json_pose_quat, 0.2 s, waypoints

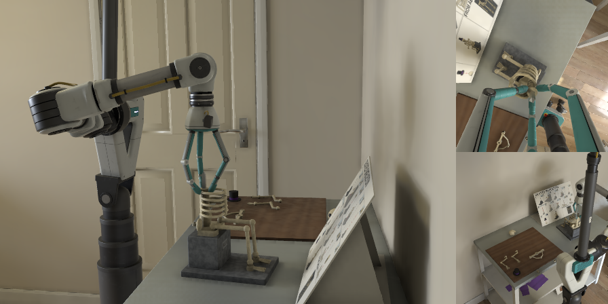R 493 -435 203, 1 -4 -100, -100 2 -1, 19, tips 0 -16 200, 15 8 200, -13 8 199. Camera 897 -1583 485, -28 95 -16, 96 28 -3
{"arm": {"position": [0.493, -0.435, 0.203], "rotation": [0.010, 0.701, -0.712, 0.015], "gripper": 0.019, "thumb": [0.000, -0.016, 0.200], "index": [0.015, 0.008, 0.200], "middle": [-0.013, 0.008, 0.199]}}

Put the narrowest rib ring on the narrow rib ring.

{"arm": {"position": [0.492, -0.435, 0.203], "gripper": 0.004, "thumb": [0.001, -0.006, 0.197], "index": [0.001, -0.001, 0.195], "middle": [-0.004, 0.003, 0.195]}}
